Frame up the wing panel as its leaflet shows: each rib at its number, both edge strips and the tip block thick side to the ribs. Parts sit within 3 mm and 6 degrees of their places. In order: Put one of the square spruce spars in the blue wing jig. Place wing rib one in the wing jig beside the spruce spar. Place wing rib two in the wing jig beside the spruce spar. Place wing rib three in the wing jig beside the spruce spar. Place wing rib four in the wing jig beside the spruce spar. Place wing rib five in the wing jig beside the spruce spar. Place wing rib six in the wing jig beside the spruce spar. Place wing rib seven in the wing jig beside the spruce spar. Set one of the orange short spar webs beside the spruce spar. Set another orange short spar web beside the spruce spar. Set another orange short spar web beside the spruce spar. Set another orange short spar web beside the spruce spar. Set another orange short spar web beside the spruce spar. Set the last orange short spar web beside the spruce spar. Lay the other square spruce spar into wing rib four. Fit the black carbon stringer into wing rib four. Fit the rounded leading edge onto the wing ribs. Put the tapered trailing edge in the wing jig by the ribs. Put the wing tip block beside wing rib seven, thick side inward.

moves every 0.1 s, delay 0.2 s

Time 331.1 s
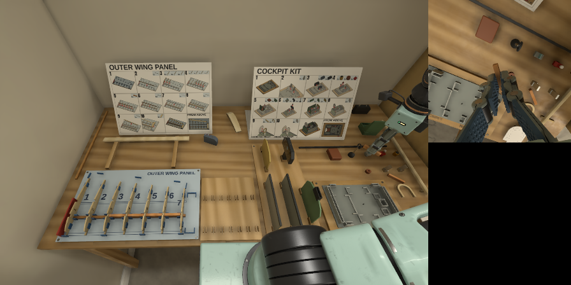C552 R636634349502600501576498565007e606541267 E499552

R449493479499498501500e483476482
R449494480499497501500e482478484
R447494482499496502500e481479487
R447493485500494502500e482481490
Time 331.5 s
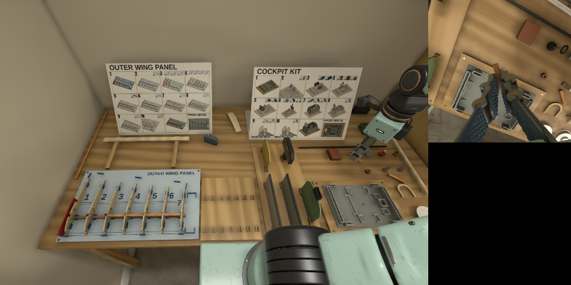C552 R611631338502600500574498567007e598529257 E499552

R446493488500491501500e483484493
R446494491500488501500e486487498
R445495496499486501500e489491504
R445495502499482501500e494495511
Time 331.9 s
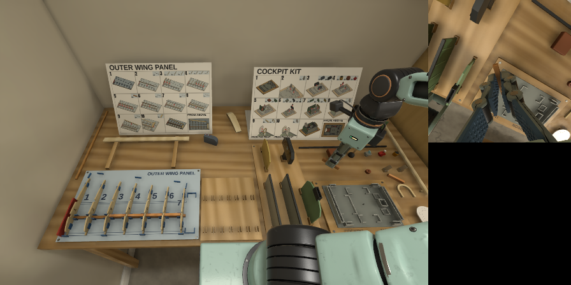C552 R588628332502600500567498574007e589520253 E499552

R444496508500478501500
R445497512500476502500
R446498513500476502500
R445499510500478501500
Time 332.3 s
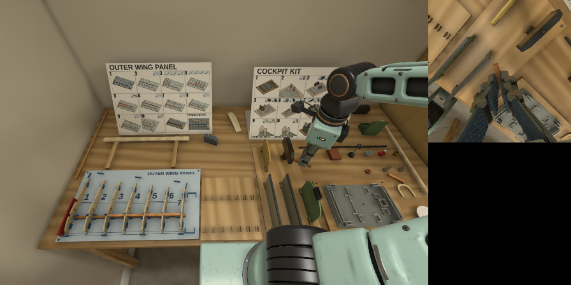C552 R564626332502600500546499589007e585516257 E499552

R445501505500482501500e492500532
R445502500500486501500e488499531
R445503497501489501500e483497530
R446504494501492501500
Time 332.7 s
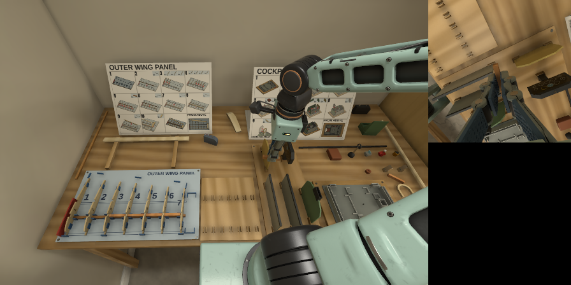C552 R540626336501600500515500599007e582516272 E499552

R446505491500495501500
R446505489500497501500
R446505487500498501500
R446506485e467497525
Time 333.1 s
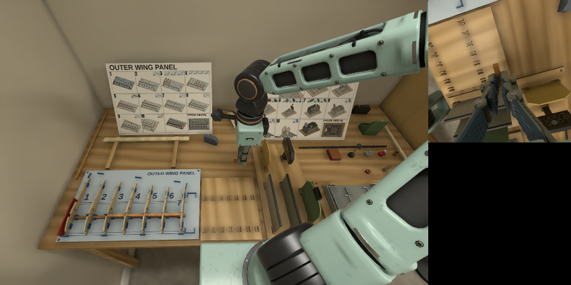C552 R515628334501600501501499600007e572513285 E499552

R447506485e466500525
R446506485e463501524
R446506484e461502524
R448505485e461504522
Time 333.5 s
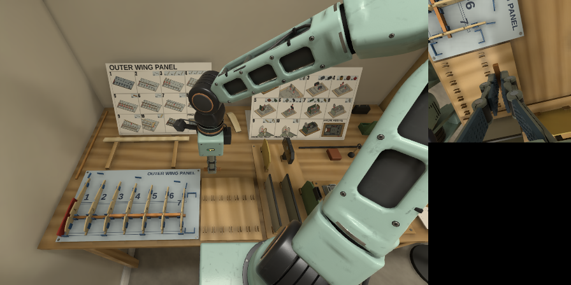C552 R492630328501600501500499600007e556511296 E499552

R447506484e460507521
R447506484e459510519
R447506484e457511518
R448505485e457513515
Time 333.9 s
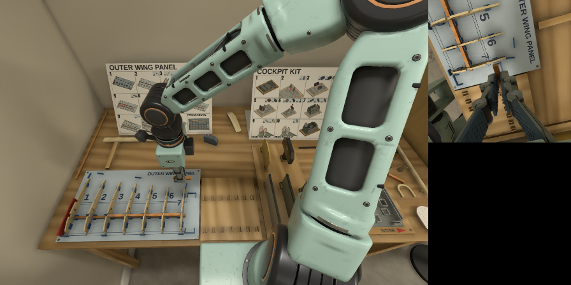C552 R471633322501600501500499600007e538513307 E499552

R446506485e456515513
R447506484e456517510
R446506484e455518507
R447506484e455519504
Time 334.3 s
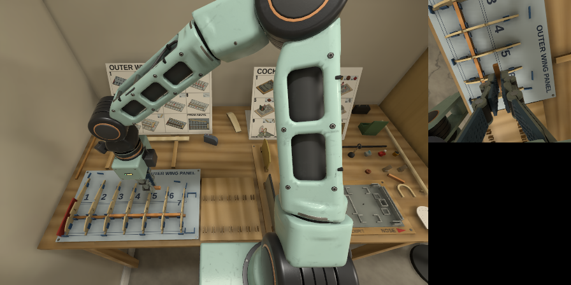C552 R445636315501600500500500600007e518519314 E499552

R447507484e456521501
R447510484e455523498
R449515485e456525496
R459522488e463525496
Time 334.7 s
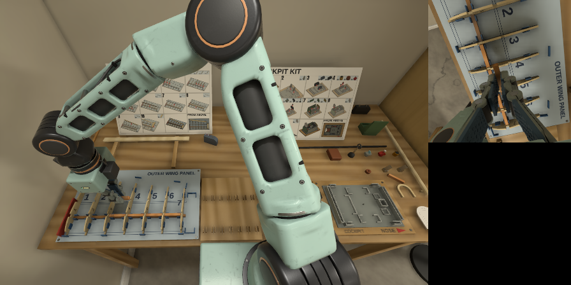C552 R421638308501600500500500600007e498528316 E499552

R471526491e471524498
R484523496
R495516500
R500508501
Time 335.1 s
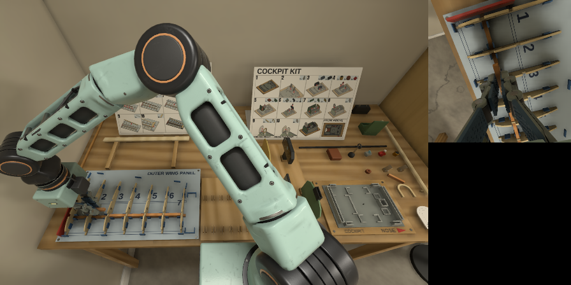C552 R403647302501600500500500600007e481540315 E499552

hold
hold
hold
R501501500
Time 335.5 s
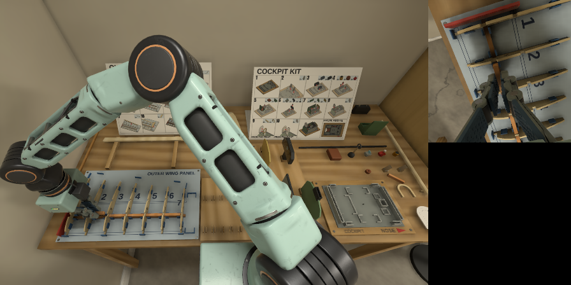C552 R401652302500600500500500600007e479543315 E499552

R501504499
R500506499
R500506499
R500505500
R501505500
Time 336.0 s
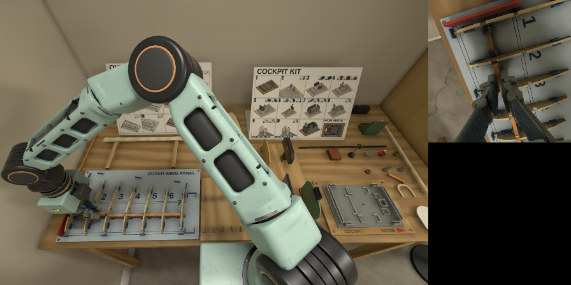C552 R401653302500600500500500600007e478543315 E499552

R500506500
R500506500
R500506500
R500505500
